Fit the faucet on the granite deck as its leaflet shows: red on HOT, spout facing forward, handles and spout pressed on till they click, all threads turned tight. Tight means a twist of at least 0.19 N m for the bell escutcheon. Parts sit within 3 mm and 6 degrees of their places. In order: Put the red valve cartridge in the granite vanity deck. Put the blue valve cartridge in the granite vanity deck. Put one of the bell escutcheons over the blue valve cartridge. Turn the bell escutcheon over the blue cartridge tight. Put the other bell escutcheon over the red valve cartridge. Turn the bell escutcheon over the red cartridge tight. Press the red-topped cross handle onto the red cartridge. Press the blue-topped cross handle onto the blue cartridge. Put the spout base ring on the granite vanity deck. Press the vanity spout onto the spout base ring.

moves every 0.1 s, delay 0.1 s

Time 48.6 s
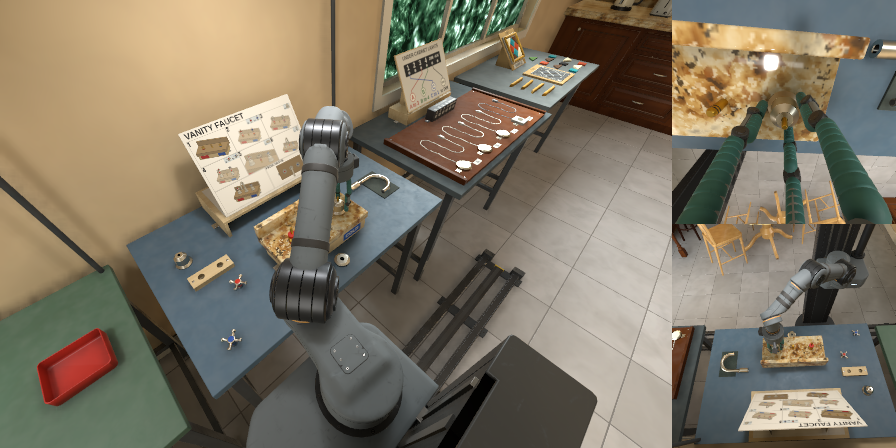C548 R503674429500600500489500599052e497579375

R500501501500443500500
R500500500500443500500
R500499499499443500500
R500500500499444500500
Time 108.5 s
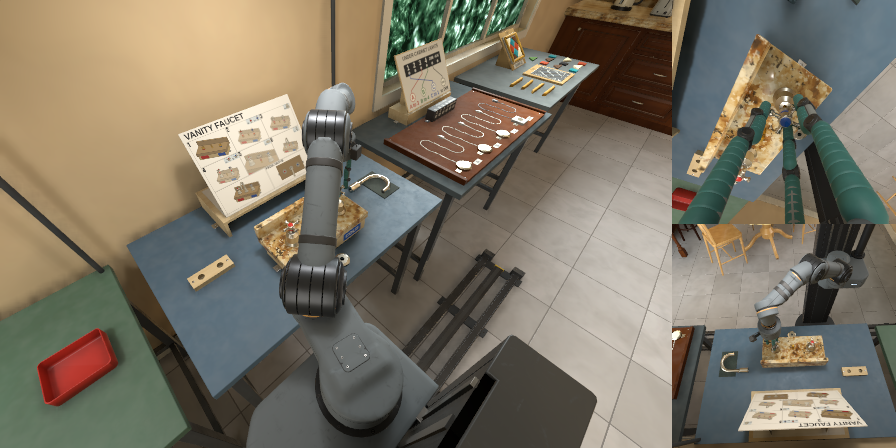C548 R503658432500600500587500549042e498574375

hold
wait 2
R500500499
R500501499500502499500
R499502499500503499500
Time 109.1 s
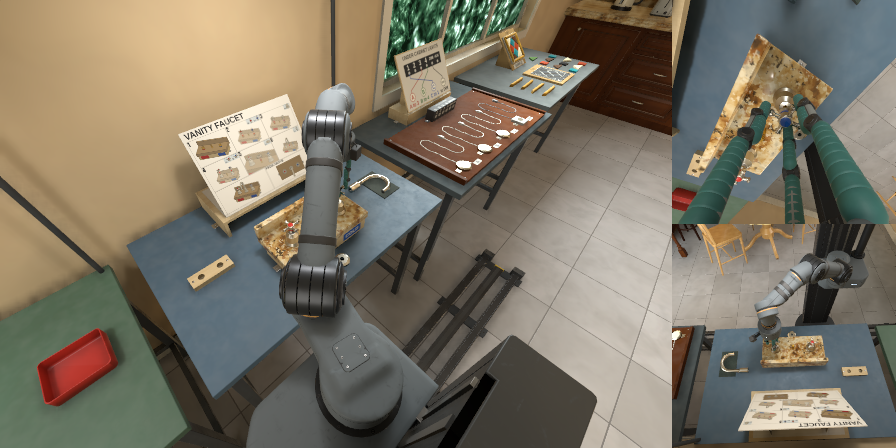C548 R503658432500600500587500549042e498574375

R499504499
R500505500
R501505500
R501504500
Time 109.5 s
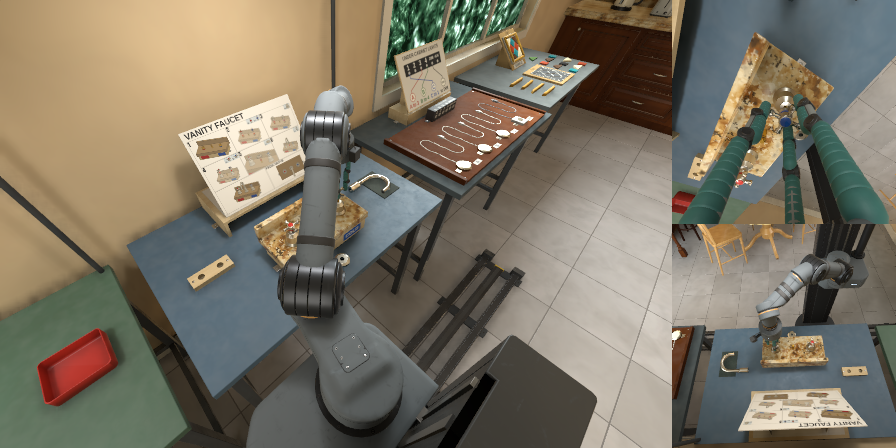C548 R503660432501600500589499546042e498574375

R500504500
R500505500
R500505500
R500505500
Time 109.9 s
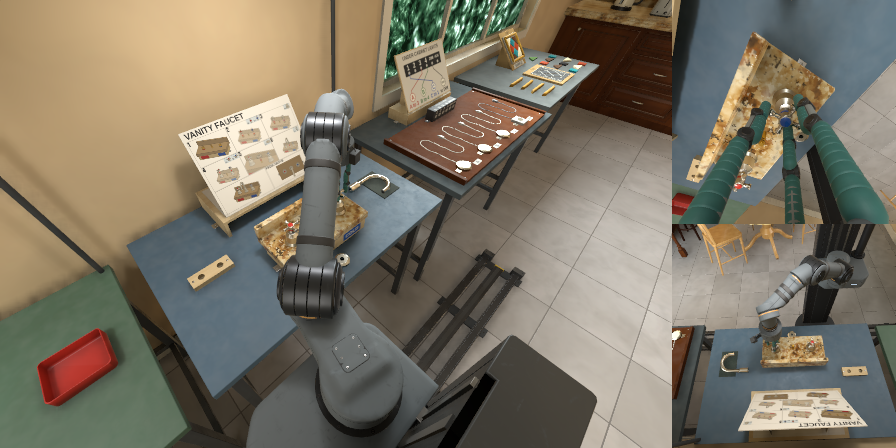C548 R503662432501600500589499546042e498575375

R500504500
R500504500
R500506500
R500508500
